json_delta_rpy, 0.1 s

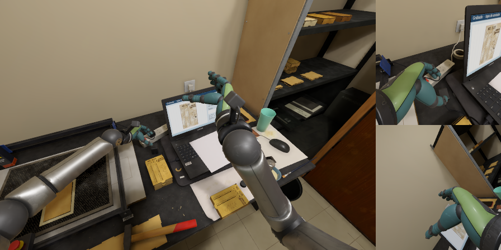R 529 -106 469, 79 60 -9, 61 -76 24, 96, tips 15 -12 123, 21 106 124, 4 106 125, -13 107 122, -28 104 102. L 690 101 102, 6 -58 -81, -100 -9 -1, 58, tips 15 -10 124, 23 -83 126, 6 -83 125, -10 -40 66, -21 -39 59. Camera 132 -12 697, 72 -11 -68, -15 -99 0

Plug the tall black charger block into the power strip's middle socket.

{"left": {"position": {"x": -2.0, "y": -0.2, "z": -4.9}, "rotation": {"roll": 0.2, "pitch": -0.1, "yaw": -0.4}}}
